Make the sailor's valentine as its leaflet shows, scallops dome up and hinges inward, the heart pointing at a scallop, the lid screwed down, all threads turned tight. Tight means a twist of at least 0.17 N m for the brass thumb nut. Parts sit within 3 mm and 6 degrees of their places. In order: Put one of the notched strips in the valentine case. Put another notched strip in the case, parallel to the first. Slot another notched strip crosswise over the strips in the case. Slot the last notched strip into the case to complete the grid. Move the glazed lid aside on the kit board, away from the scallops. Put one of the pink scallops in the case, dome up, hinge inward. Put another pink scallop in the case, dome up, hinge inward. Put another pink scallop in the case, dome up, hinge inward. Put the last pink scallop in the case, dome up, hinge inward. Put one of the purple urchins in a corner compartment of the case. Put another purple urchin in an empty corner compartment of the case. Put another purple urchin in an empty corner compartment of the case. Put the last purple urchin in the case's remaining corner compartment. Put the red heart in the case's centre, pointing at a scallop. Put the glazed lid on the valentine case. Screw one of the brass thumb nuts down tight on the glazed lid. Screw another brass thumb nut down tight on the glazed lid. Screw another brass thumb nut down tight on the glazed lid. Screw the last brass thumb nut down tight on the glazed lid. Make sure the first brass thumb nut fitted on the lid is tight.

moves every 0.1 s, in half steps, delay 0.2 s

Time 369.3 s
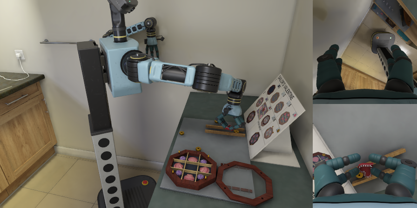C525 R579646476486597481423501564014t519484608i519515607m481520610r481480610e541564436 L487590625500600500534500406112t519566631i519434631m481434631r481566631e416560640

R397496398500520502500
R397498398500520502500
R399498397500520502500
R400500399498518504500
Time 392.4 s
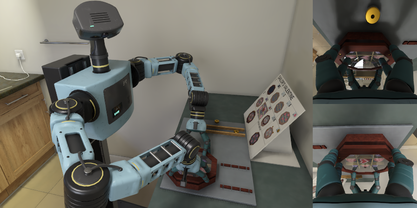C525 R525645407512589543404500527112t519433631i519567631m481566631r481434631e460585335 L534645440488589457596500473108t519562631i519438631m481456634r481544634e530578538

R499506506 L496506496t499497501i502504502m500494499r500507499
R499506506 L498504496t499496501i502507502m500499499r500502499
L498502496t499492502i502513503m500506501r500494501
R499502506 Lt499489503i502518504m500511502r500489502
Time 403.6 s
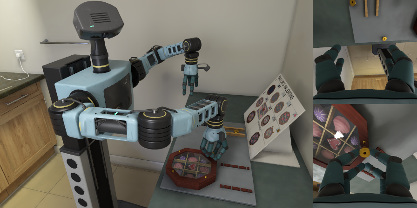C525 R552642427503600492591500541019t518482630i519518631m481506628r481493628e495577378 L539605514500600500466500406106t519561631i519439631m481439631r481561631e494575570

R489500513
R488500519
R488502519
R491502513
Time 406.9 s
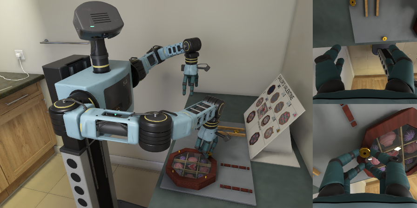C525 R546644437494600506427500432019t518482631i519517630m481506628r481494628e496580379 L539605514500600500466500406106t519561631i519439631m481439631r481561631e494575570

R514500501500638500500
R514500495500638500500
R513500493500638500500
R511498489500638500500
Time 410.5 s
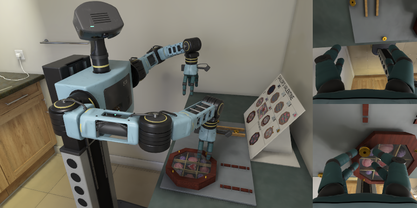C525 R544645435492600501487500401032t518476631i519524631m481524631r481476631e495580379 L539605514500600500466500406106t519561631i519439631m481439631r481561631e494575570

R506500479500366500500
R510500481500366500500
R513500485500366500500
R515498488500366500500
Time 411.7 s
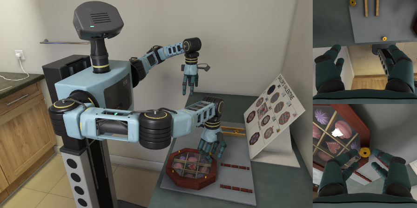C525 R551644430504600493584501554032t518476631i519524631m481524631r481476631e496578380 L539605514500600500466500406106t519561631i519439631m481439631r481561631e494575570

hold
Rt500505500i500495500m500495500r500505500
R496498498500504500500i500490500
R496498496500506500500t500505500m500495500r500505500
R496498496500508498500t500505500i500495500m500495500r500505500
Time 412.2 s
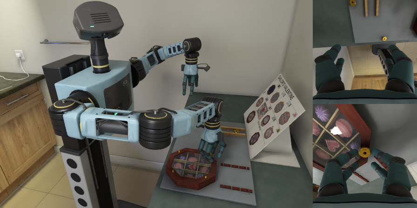C525 R551645430504600493583501556027t518479631i519522631m481522631r481478631e496578380 L539605514500600500466500406106t519561631i519439631m481439631r481561631e494575570

R496498496500510498500t500501500i500501500m500495500r500505500
R496498496500516500500t500503499i500495498m500497499r500503499
R494500497500530500500t500508497i500485495m500490496r500511496
R492500497500548500500t500513494i500476490m500483492r500518491
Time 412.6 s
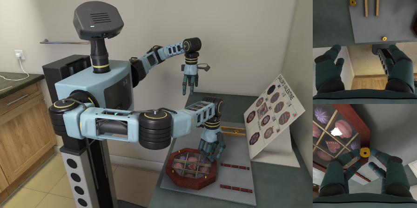C525 R551644430504600492585500552022t518482632i519520632m481516631r481484631e496578379 L539605514500600500466500406106t519561631i519439631m481439631r481561631e494575570

R485500495500580500500t500515494i500475489m500482492r500518491
R480498496500610500500t500516494i500475489
R478498498500630500500r500510495
R476498502500636500500
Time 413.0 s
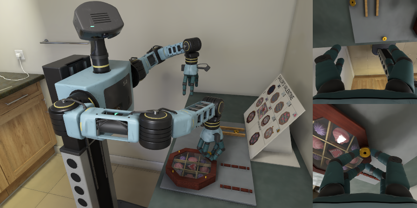C525 R549645429501600491598500521019t518483630i519518631m481506627r481495627e496578379 L539605514500600500466500406106t519561631i519439631m481439631r481561631e494575570

R479498506500638500500
R479498510500638500500
R483498514500638500500
R485498516500638500500
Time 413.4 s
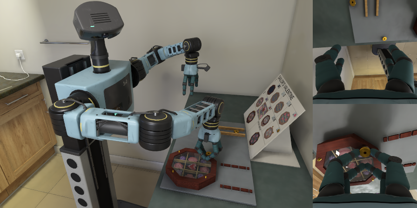C525 R546645430495600493583500444018t518483631i519518631m481506627r481495627e496579379 L539605514500600500466500406106t519561631i519439631m481439631r481561631e494575570

R490498517500640500500
R494498519500640500500
R498498518500638500500
R502498518500638500500e502496504
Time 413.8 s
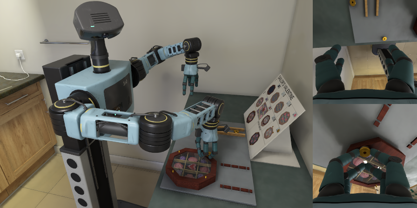C525 R544645433491600499514500401018t518483631i519518631m481506627r481495627e496580379 L539605514500600500466500406106t519561631i519439631m481439631r481561631e494575570

R506498516500638500500
R510498515500640500500
R513498511498640498500
R515498507498640500500
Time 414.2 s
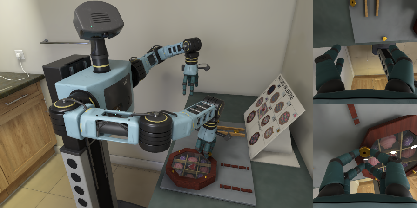C525 R545645437493600506437500423018t518483631i519517631m481506627r481495627e496580379 L539605514500600500466500406106t519561631i519439631m481439631r481561631e494574570

R516498502500638500500
R516498500500638500500
R516498494500638498500
R515498490500638498500
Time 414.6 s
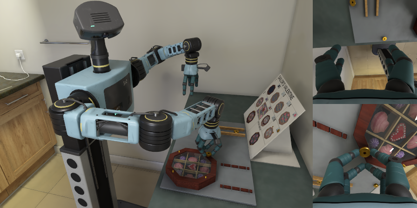C525 R548645438499600508400500495018t518483631i519517631m481506627r481495627e496580379 L539605514500600500466500406106t519561631i519439631m481439631r481561631e494574570

R513498487500638500500
R511498485500640500500
R508498481500640500500
R504496480498640500500
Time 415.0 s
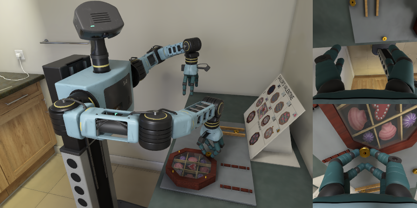C525 R552645437506600506428500570018t518483631i519517631m481506627r481495627e496578379 L539605514500600500466500406106t519561631i519439631m481439631r481561631e494574570

R500496478500638500500
R496498480500630500500
R494498484500592500500
R495498492500548500500
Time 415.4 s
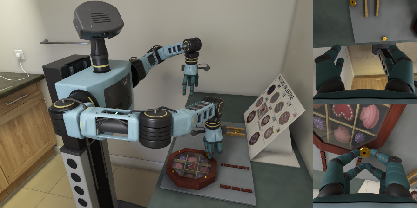C525 R553645434508600500504500600018t518483631i519518631m481506627r481495627e496577379 L539605514500600500466500406106t519561631i519439631m481439631r481561631e494574570

hold
hold
hold
R498496498500496500500t501512496i500481493m500492497r500508497
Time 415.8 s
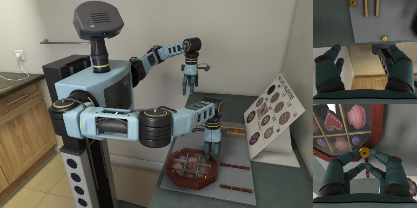C525 R553645432508600497534500594018t518483631i519518631m481506627r481495627e496577379 L539605514500600500466500406106t519561631i519439631m481439631r481561631e494574570

R498496500500486500500t500504499i500493498m500497499r500503499
R499498506500450500500t500499500i500501500m500501500r500499500
R497498512500408500500t500497500i500503500m500503500r500497500
R496498517500380500500t500495500i500505500m500505500r500495500
R494498519500368500500t500493500i500506499m500511502r500488502
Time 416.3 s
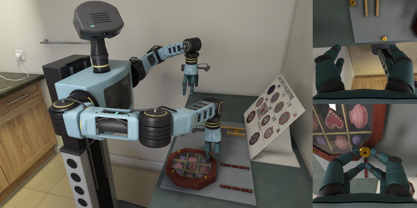C525 R553645433508600498525500597021t518482631i519519632m481507628r481494627e496577379 L539605514500600500466500406106t519561631i519439631m481439631r481561631e494574570

R492498517500366500500t500496500i500503499m500512503r500487503
R487500515500366500500t500499500m500511503r500489503
R483500514502366500500r500493502
R481498510502366500500m500504501
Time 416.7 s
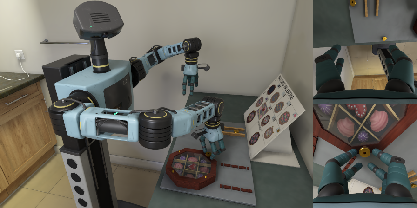C525 R552644436507600504452500588033t518475631i519524631m481516629r481484629e496578379 L539605514500600500466500406106t519561631i519439631m481439631r481561631e494574570

R479498506502366500500m500503500
R478498502500366500500m500502500
R478500500500366498500r500499500
R478498496500366498500
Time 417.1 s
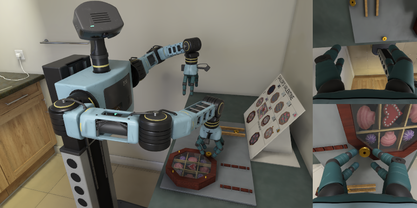C525 R550644438502600508404500527032t518476631i519524631m481523631r481477631e496579379 L539605514500600500466500406106t519561631i519439631m481439631r481561631e494574570

R479498492502366500500
R481498488500366500500
R484500483500366500500
R486500483500366500500
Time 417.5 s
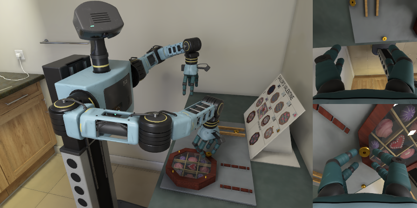C525 R546644438496600507414500449032t518476631i519524631m481524631r481476631e495580379 L539605514500600500466500406106t519561631i519439631m481439631r481561631e494574570

R490498481500366500500
R494498480500366500500
R498498478500366500500
R502498480500366500500
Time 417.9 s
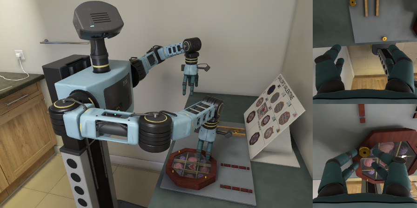C525 R544645435492600502477500403032t518476631i519524631m481524631r481476631e495580379 L539605514500600500466500406106t519561631i519439631m481439631r481561631e494574570

R506498481500366500500
R508500483500366500500
R513500485500366500500
R515500488500366500500
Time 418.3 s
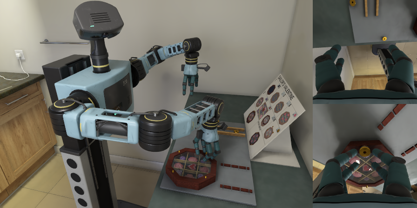C525 R545644431493600496554500416032t518476631i519524631m481524631r481476631e496579379 L539605514500600500466500406106t519561631i519439631m481439631r481561631e494574570

R515498492500368500500
R516498496500368500500
R516498500500366500500
R516498502500372500500
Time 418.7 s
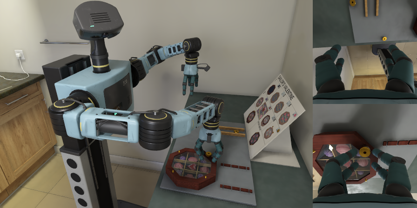C525 R548645429498600492598500480032t518476631i519524631m481524631r481476631e496579379 L539605514500600500466500406106t519561631i519439631m481439631r481561631e494574570

R510498503500410500500
hold
hold
R498500498500498500500
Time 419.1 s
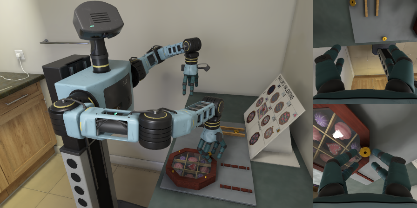C525 R551644430504600492586501551032t518476631i519524631m481524631r481476631e496578379 L539605514500600500466500406106t519561631i519439631m481439631r481561631e494574570

hold
hold
R496498498500502500500t500505500i500495500m500495500r500506500
R496498498500504500500i500490500m500490500r500510500
R496498498500506498500t500505500i500494500m500496500r500505500
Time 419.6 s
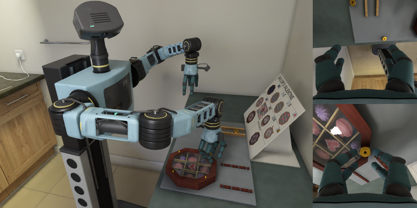C525 R551645430504600493583501556032t518476631i519524631m481524631r481476631e496578379 L539605514500600500466500406106t519561631i519439631m481439631r481561631e494574570

R498498498500506498500t500505500i500501500m500495500r500505500
R496500498500510500500t500503500m500496500
R496500496500516500500t500505498i500490497m500492497r500508497
R494500497500530500500t500510496i500481494m500485494r500515494
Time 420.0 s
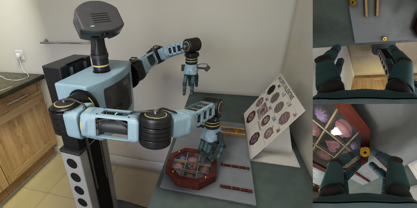C525 R551644430505600492584500554023t518481631i519520631m481518631r481483631e496578379 L539605514500600500466500406106t519561631i519439631m481439631r481561631e494574570

R492498497500548500500t500514494i500475490m500481491r500520490
R486498497500580500500m500486493r500515493
R481498496500610500500t500516494i500476490m500488494r500512494
R478498498500630500500t501514495i500479492m500490496r500510496
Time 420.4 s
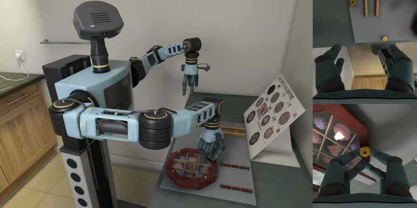C525 R550645430503600492594501535019t518483631i519518631m481506627r481495627e496578379 L539605514500600500466500406106t519561631i519439631m481439631r481561631e494574570

R478498502500636500500t501515494i500477490m500488494r500512494
R479498508500638498500
R481498510500638498500
R483498514500640500500t500515494
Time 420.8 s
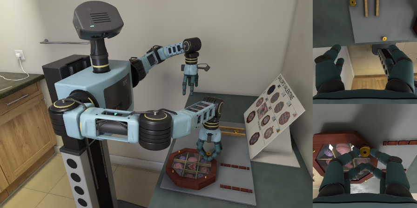C525 R547645430496600492592501462018t519483631i519518631m481506628r481495628e496579379 L539605514500600500466500406106t519561631i519439631m481439631r481561631e494574570

R487498515500640500500
R492498519500638500500
R496498519500638500500
R500498518500638500500
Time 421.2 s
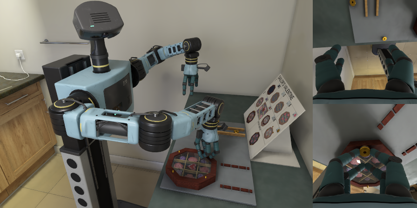C525 R544645432492600497534500406018t519483631i519517631m481506628r481495628e496580379 L539605514500600500466500406106t519561631i519439631m481439631r481561631e494574570

R504498518500640500500
R508498515500640498500
R509498513500640498500e500492498
R513498511500638500500
